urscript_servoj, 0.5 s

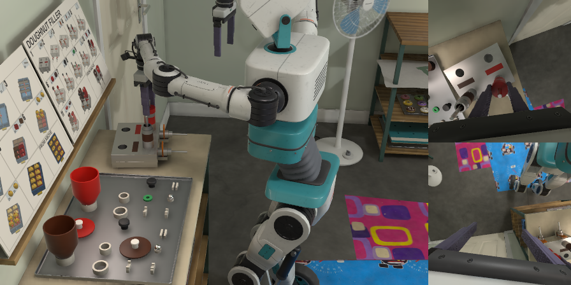R joints -13 130 24 109 -51 84 -150, 382 -336 297, 0 0 -100, 0 100 0, 128. L joints 93 -1 -90 52 92 -92 -121, 552 -13 146, -1 0 -100, 10 -100 0, 42. Torso joints 354. Base. Camera -351 1618 1128, 31 -79 -52, -93 -37 1
servoj([-0.2290, 2.2718, 0.4271, 1.8989, -0.8881, 1.4643, -2.6154]) # right
rq_move(0) # right
servoj([1.6200, -0.0198, -1.5642, 0.9101, 1.6123, -1.6100, -2.1113]) # left
rq_move(171) # left
set_torso([0.354])
set_base([0.000, 0.000, 0.0000])

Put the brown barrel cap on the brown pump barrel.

servoj([1.6197, -0.0204, -1.5639, 0.9056, 1.6123, -1.6099, -2.1082]) # left
rq_move(135) # left
set_base([0.000, 0.000, 0.0002])
